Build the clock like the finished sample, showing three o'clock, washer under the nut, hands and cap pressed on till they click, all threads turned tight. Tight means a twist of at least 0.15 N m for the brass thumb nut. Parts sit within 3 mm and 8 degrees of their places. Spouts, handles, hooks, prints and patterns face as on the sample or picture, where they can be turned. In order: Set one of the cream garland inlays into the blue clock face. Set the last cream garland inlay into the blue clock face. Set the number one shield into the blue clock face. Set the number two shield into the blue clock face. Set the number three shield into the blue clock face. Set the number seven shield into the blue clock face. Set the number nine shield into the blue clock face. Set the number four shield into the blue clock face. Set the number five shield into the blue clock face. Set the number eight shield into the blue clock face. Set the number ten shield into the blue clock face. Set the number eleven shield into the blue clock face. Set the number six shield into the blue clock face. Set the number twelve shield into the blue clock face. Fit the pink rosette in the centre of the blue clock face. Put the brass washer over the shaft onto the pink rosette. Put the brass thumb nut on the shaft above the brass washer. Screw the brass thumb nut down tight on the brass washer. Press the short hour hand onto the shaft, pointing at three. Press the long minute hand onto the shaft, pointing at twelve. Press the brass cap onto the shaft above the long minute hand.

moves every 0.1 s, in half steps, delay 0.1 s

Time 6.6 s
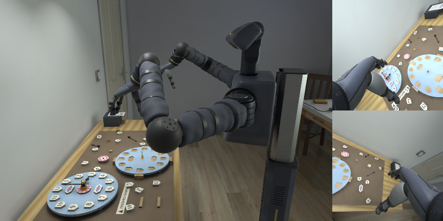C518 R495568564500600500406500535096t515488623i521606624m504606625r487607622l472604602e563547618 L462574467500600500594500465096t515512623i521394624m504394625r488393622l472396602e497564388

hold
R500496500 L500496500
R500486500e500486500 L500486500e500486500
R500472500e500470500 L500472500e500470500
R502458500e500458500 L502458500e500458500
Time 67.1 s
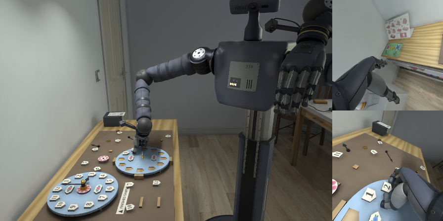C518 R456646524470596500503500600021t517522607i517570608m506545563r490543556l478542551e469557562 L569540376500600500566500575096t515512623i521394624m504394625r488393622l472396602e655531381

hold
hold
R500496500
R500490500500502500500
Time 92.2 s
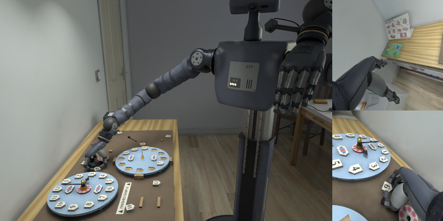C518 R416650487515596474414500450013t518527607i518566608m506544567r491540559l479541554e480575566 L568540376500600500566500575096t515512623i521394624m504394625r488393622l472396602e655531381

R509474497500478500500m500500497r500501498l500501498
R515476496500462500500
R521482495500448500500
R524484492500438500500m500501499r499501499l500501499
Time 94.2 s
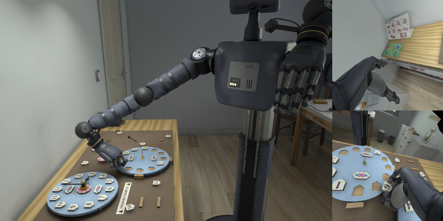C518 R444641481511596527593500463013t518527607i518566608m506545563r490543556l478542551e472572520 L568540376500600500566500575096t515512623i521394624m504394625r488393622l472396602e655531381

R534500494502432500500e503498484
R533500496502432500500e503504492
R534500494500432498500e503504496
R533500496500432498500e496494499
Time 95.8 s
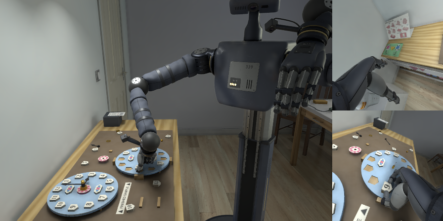C518 R467643476471596502507500600013t518527607i518566608m506545563r490543556l478542551e467559515 L569540376500600500566500575096t515512623i521394624m504394625r488393622l472396602e655531381

R502500500500498500500
R500500500
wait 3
R500502498
R500506498500502500500
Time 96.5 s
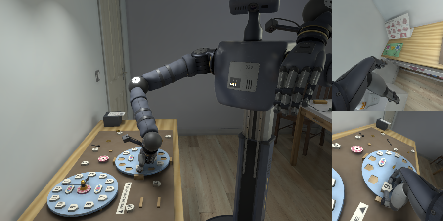C518 R468643476471596501503500600013t518527607i518566608m506545563r490543556l478542551e467559515 L568540376500600500566500575096t515512623i521394624m504394625r487393622l472396602e655531381

R500508500
R500508500
R500508500
R502506500
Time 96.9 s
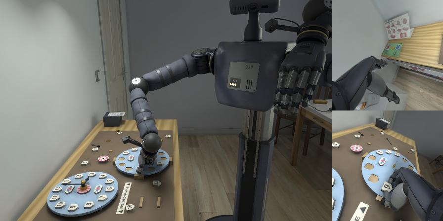C518 R468644476471596501504500600013t518527607i518566608m506545563r490543556l478542551e467560514 L568540376500600500566500575096t515512623i521394624m504394625r488393622l472396602e655531381

hold
hold
hold
R500500500t500503499i501496498
R500502500t501500500i500499500
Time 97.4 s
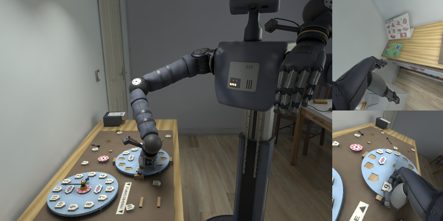C518 R468645476471596501504500600013t518527607i518566608m506545563r490543556l478542551e467560514 L568540376500600500566500575096t515512623i521394624m504394625r488393622l472396602e655531381

Rt500498500i500502500
Rt499497500i499503500
Rt499495501i499504500
Rt499497500
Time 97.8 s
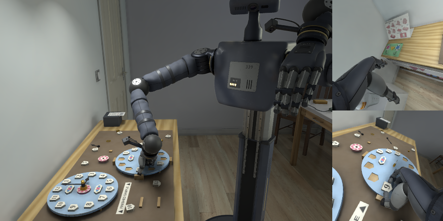C518 R468646476471596501504500600017t517525607i517568608m506545563r490543556l478542551e467560514 L568540376500600500566500575096t515512623i521394624m504394625r487393622l472396602e655531381

Ri500502500m500499502r500499502l500499501
R500494500
R500488500500502500500
R500476500500508500500m500500504r500499502l500500502
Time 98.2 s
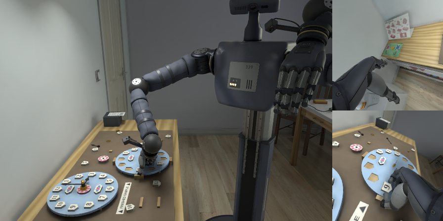C518 R468645476471596501504500600020t517523607i517570608m506544564r490542557l478541552e467560514 L568540376500600500566500575096t515512623i521394624m504394625r488393622l472396602e655531381

R500466500500518500500m500500506r500497503l500500503e494480499
R500460500500534500500m500500506r500499506l500499503e491466494
R498458498500548500500m500500506l501497504
R499462496500558500500t500501500l501498504
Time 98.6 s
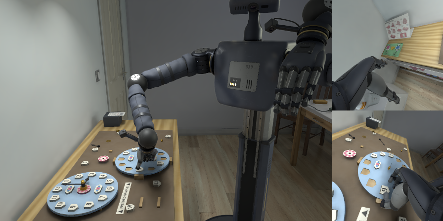C518 R468638476471596505518500598020t517523607i517571608m506544570r490540561l478541554e466556514 L568540376500600500566500575096t515512623i521394624m504394625r488393622l472396602e655531381

R498468498500564500500r500500502
R498480500500566498500m500500501r500500502
R496488499500566498500l500500502
R498496498500564500500
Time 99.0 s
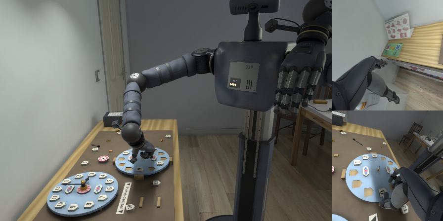C518 R468631476478596519565500576019t517523607i517571608m506544574r490541565l479539558e465555515 L568540376500600500566500575096t515512623i521394624m504394625r487393622l472396602e655531381

R498498498500564500500e497502516
R498500500500564500500
R496500499500564500500
R496502499500564500500
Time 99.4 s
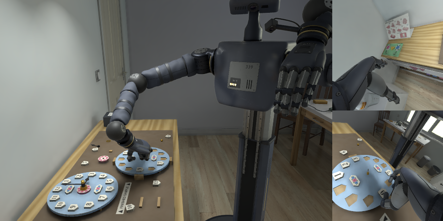C518 R468631476489596527593500538019t517523607i517571608m506544574r490541566l478539560e465556519 L568540376500600500566500575096t515512623i521394624m504394625r488393622l472396602e655531381

R496502499500564500500
R498504502500564500500
R496506501498564500500
R498508502498560500500
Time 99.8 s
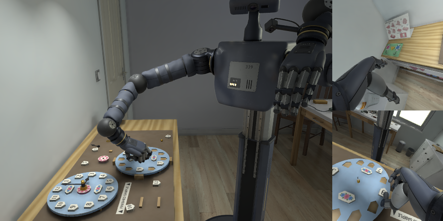C518 R468632476503595530599500490019t517523607i517571608m506544574r490541566l478539560e464558527 L568540376500600500566500575096t515512623i521394624m504394625r488393622l472396602e655531381

R498506502500552500500
R498504502500536500500
R500502500500522500500
hold
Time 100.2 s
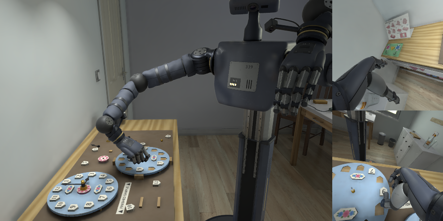C518 R467633476513595527591500457019t517523607i517571608m506544574r490541566l478539560e464558536 L568540376500600500566500575096t515512623i521394624m504394625r488393622l472396602e655531381

R500500500
hold
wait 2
Re505512505
Re511528508
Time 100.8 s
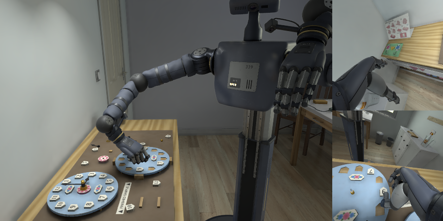C518 R467633476513595527590500455019t517523607i517571608m506544574r490541566l478539560e464558537 L568540376500600500566500575096t515512623i521394624m504394625r487393622l472396602e655531381

Re515536509
Re517538507
Re517538505
Re520540503
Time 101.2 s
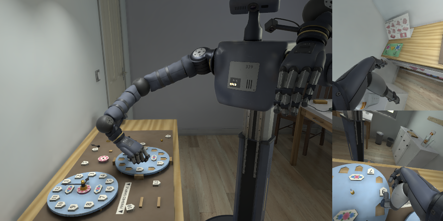C518 R467633476513595527590500456019t517523607i517571608m506544574r490541566l478539560e467565539 L568540376500600500566500575096t515512623i521394624m504394625r488393622l472396602e655530381

Re520540501
R500500498e522540500
Re523538496
Re525538494
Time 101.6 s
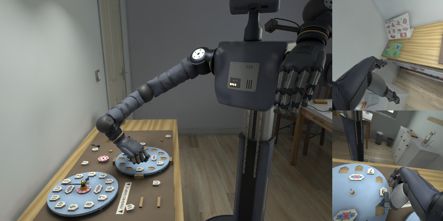C518 R467633476513595527590500455019t517523607i517571608m506544574r490541566l478539560e471574539 L568541376500600500566500575096t515512623i521394624m504394625r488393622l472396602e655531381

Re528540491
Re530542489
Re531540485
R500500500500500502500e531540483
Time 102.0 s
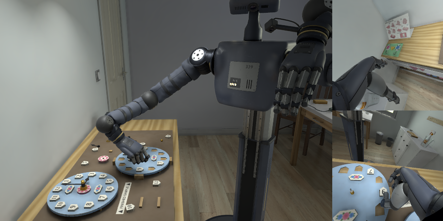C518 R467633476513595527589500455019t517523607i517571608m506544574r490541566l478539560e477583537 L568540376500600500566500575096t515512623i521394624m504394625r488393622l472396602e655531381

Re527530484
R502500500500500500500
hold
hold
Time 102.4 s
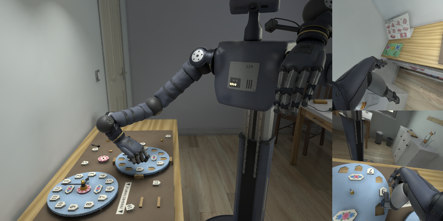C518 R468633476513596526589500455019t517523607i517571608m506544574r490541566l478539560e482589534 L568540376500600500566500575096t515512623i521394624m504394625r488393622l472396602e655530381

hold
R502498513500506500500e496496522
R507498528500512500500e492490549
R515496553500524500500e492480592
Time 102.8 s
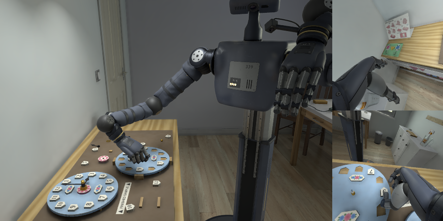C518 R468633477514596526589500454019t517523607i517571608m506544574r490541566l478539560e482588536 L568541375500600500566500575096t515512623i521394624m504394625r488393622l472396602e655531381

R522494575500536500500e506476623
R527494594498546500500e531482639
R531494603498548498500e548478646
R530494598500546498500e550464634
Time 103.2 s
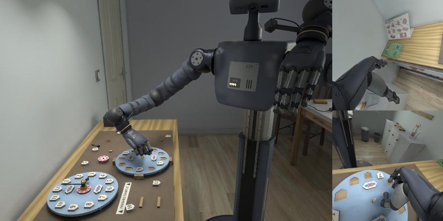C518 R473632494520596521571500430019t517523607i517571608m506544574r490541566l478539560e484584560 L568540376500600500566500575096t515512623i521394624m504394625r488393622l472396602e655531381

R528496588500542500500e555460617
R528500586500542500500e583484599
R529502594500544498500e613506586
R531502605500548498500e629504579
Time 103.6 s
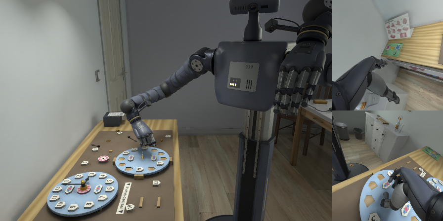C518 R479631513526596512545499411019t517523607i517571608m506544574r490541566l478539560e498578586 L568540376500600500566500575096t515512623i521394624m504394625r488393622l472396602e655531381

R532500609502550498500e636494572
R532500609502550498500
R530502609502550500500
R531506607502550500500e645508508
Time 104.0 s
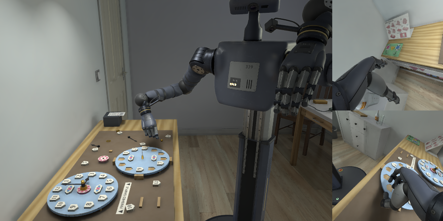C518 R487631536529596502509499400019t517523607i517571608m506544574r490541566l478539560e527578601 L569540376500600500566500575096t515512623i521394624m504394625r488393622l472396602e655531381

R531514605502548500500e642534475
R532526601502546498500e625540456
R530540598500546498500e601532452
R529546592500542498500e580516461
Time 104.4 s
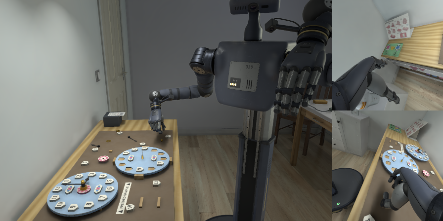C518 R493634558528596492473500404019t517523607i517571608m506544574r490541566l478539560e557582598 L569540376500600500566500575096t515512623i521394624m504394625r488393622l472396602e655531381

R527546582500538498500
R521538566502532500500
R515526545502522500500
R508514524502510500500
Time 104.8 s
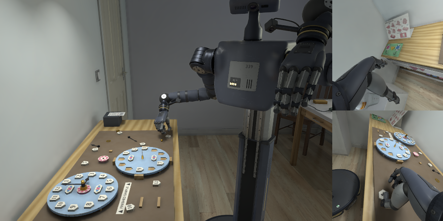C518 R499643574525596485448500415019t517523607i517571608m506544574r490541566l478539560e571584591 L568540376500600500566500575096t515512623i521394624m504394625r488393622l472396602e655530381

R503506509500504500500
R500502502
hold
hold
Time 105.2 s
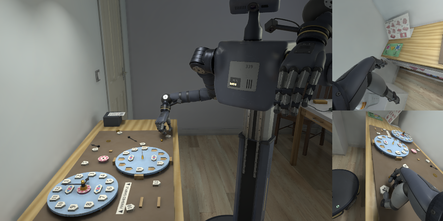C518 R499644576525596484445500416019t517523607i517571608m506544574r490541566l478539560e573584590 L568540376500600500566500575096t515512623i521394624m504394625r488393622l472396602e655530381

hold
R500502500
R500508500
R500516500
R500522500
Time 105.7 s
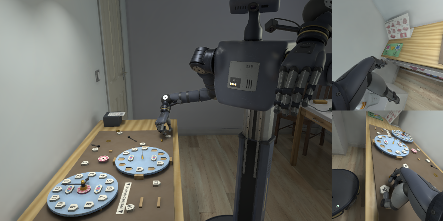C518 R499645576525596484445500416019t517523607i517571608m506544574r490541566l478539560e573584590 L568540376500600500566500575096t515512623i521394624m504394625r488393622l472396602e655530381

R500524500
R500522500t500504500i500495500
R500516500t500505500
R500510502i501495500
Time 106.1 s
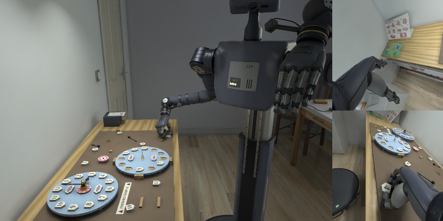C518 R499650576525595484445500416016t517525607i517568608m506544574r490541566l478539560e572586589 L568540376500600500566500575096t515512623i521394624m504394625r488393622l472396602e655530381

Rt500500499
Ri501497499l501500499
Rt500502499i501495498m500500498r500500498l501501498
Rt500505498i500494497m500500497r500500497l501500497
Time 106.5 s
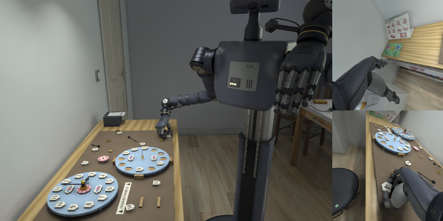C518 R499651576525596484446500416014t517526606i518566608m506544574r490541566l479539559e571586589 L569540376500600500566500575096t515512623i521394624m504394625r487393622l472396602e655530381

Ri500495498m500500497
Rt500506498i501493498m500500497r500500497l500500497
Rm500500497r500500497
Rm500500497l501501498
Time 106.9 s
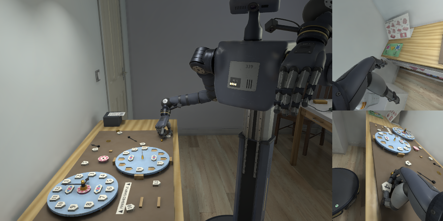C518 R499651576525596484445500416013t517527606i517566608m506544570r490541562l479539556e571586589 L569540376500600500566500575096t515512623i521394624m504394625r487393622l472396602e655530381

R500500500m500500497r500500497l501501498
R500496500
R498490498i501493497m500500497r500501497l500500498
R496478487500496500500
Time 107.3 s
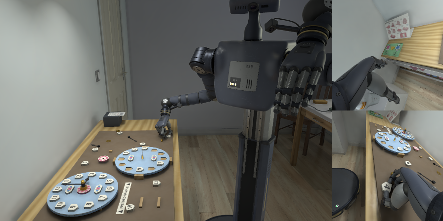C518 R499650576525596484445500416013t517527607i518566608m506544567r490541559l479540553e571586589 L568540376500600500566500575096t515512623i521394624m504394625r488393622l472396602e655530381

R492470474500492500500m500500497l500501498
R484466453500486500500
R477468433500480500500m500501498r499501499l500501499
R472476416500476500500
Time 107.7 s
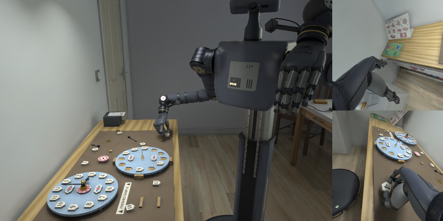C518 R497644568526596486452500412013t517527607i518566608m506544563r491541557l479541551e570586590 L569540376500600500566500575096t515512623i521394624m504394625r488393622l472396602e655530381

R467484407500472500500
R466490403498470500500
R466496403498472500500
R466502403500472500500
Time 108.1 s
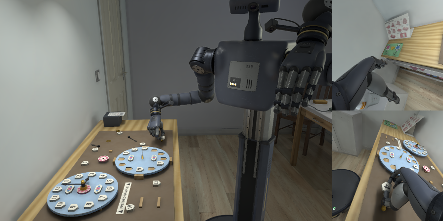C518 R490641549528595492472500404013t517527607i518566608m506545563r490542557l479541551e558589591 L568540376500600500566500575096t515512623i521394624m504394625r487393622l472396602e655530381

R468504403500472500500
R470506412500474500500e422530472
R474508425500478500500
R483506446498484500500
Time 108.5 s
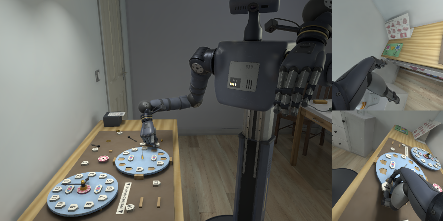C518 R483642529530595498491501400013t517527607i518566608m506545563r490542557l479541551e540595587 L568541376500600500566500575096t515512623i521394624m504394625r488393622l472396602e655531381

R489504468498492502500
R496502487
hold
R500498500500500500500
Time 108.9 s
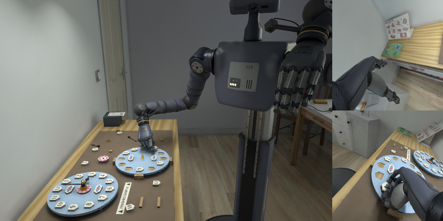C518 R481643523530596499497500400013t517527607i518566608m506545563r490542557l479541551e533597584 L568540376500600500566500575096t515512623i521394624m504394625r488393622l472396602e655531381

hold
hold
hold
hold
R500504500
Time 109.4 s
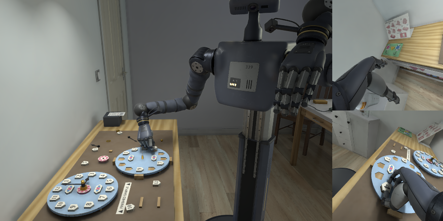C518 R481643523530596499497500400013t517527607i518566608m506545563r490542557l479541551e533597584 L568540376500600500566500575096t515512623i521394624m504394625r488393622l472396602e655531381

R498508502
R498510500
R500508500
R502508500
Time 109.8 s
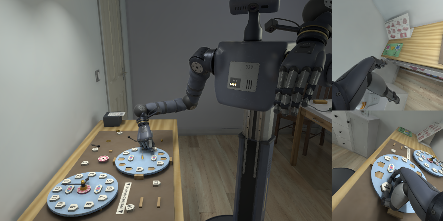C518 R480644523530596499497500400013t517527607i518566608m506545563r490542557l479541551e533597584 L568540376500600500566500575096t515512623i521394624m504394625r488393622l472396602e655531381

R502506500
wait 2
R500500500
hold
Rt500504499i501494498r500501499
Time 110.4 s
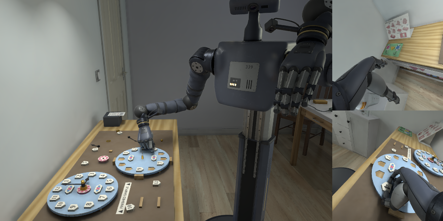C518 R481645523530596499497500400013t517527607i518566608m506545563r490542557l479541551e533598583 L568540376500600500566500575096t515512623i521394624m504394625r488393622l472396602e655531381

Rt500501499i500498499
R500502500t500499500i500501500r500499500
Rt500498500i500502500r500499500
Rt500496501i500503500
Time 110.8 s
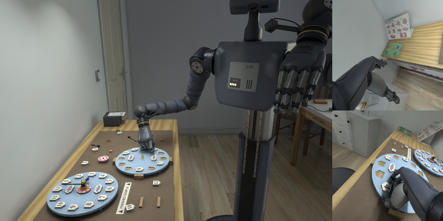C518 R481646523530596499497500400014t517527607i517566608m506545563r490543556l479541551e533598583 L568540376500600500566500575096t515512623i521394624m504394625r488393622l472396602e655531381

Rt499496501i499504500
Rt499496500
Ri500502500
hold
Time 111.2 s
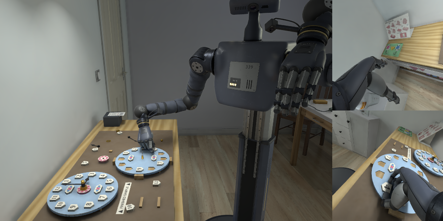C518 R481646523530596499497500400019t517523607i517570608m506545563r490542556l479541551e533598583 L569540376500600500566500575096t515512623i521394624m504394625r488393622l472396602e655531381

hold
R500494500t500499500
R498488500
R485480495499502504500t500501500m500499504r500500503l500499502
